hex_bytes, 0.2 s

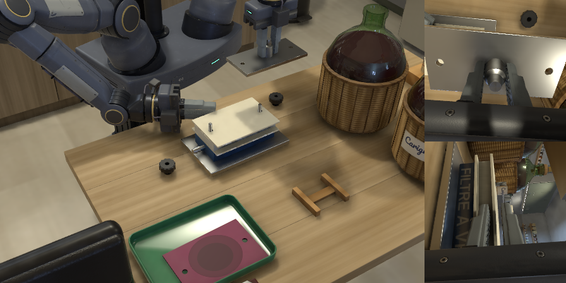R -5 762 1012, 100 0 -5, 0 -100 0, 14. L 125 628 1062, 0 100 0, 85 0 53, 24. Camera 835, 0 65 76, 100 0 0

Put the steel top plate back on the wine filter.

800800800800800800E00800800800800800800FFF
